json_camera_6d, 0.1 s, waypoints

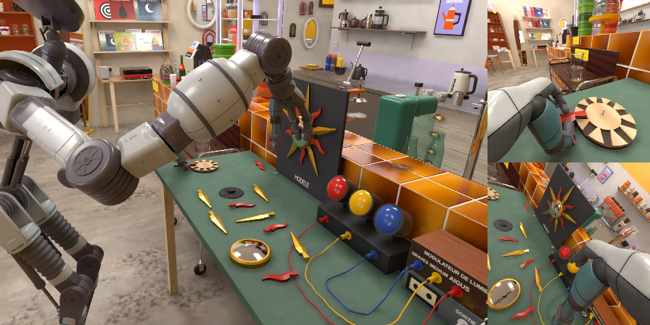R 120 -61 960, 7 97 25, 59 -24 77, 119, tips 21 -14 152, 30 130 154, 6 130 155. L -283 18 1787, 46 68 57, 29 49 -82, 9, tips 25 -37 133, 26 -77 136, 9 -55 81. Base. Camera 707, 2 -93 -38
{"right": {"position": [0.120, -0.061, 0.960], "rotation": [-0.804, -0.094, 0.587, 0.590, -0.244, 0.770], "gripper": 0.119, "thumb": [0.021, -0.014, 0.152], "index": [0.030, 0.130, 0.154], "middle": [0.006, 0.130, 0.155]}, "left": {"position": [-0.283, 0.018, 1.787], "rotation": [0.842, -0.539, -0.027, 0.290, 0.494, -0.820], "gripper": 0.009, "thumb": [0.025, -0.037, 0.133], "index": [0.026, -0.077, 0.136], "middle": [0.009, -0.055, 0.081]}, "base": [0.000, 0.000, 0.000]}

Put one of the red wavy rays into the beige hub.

{"right": {"position": [0.120, -0.061, 0.960], "rotation": [-0.802, -0.103, 0.589, 0.594, -0.244, 0.766], "gripper": 0.119, "thumb": [0.021, -0.014, 0.152], "index": [0.030, 0.130, 0.154], "middle": [0.006, 0.130, 0.155]}, "left": {"position": [-0.283, 0.025, 1.789], "rotation": [0.845, -0.534, -0.024, 0.288, 0.492, -0.822], "gripper": 0.000, "thumb": [0.025, -0.040, 0.132], "index": [0.026, -0.074, 0.135], "middle": [0.009, -0.055, 0.081]}, "base": [0.000, 0.000, 0.000]}
